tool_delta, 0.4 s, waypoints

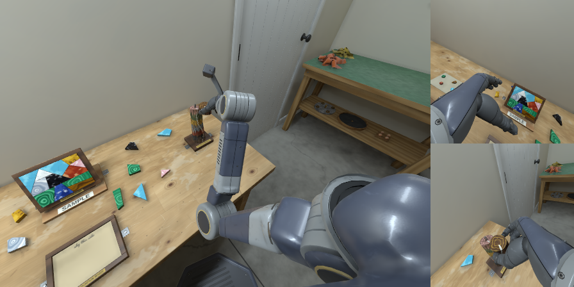R -33 344 484, -65 66 37, 52 4 85, 23, tips 15 20 124, 15 70 125, 6 45 63, -10 42 56, -22 42 51. L -511 310 76, 12 64 76, 99 0 -15, 96, tips 15 12 123, 21 -106 124, 4 -106 125, -13 -107 122, -28 -104 102. Base. Head -21 48. Camera 1396, 0 74 67, 100 0 0

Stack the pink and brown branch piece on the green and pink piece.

R536511506535500476485t502520496i503481495m500500500r500500500l501499501 L500500500500500500500 B500500500
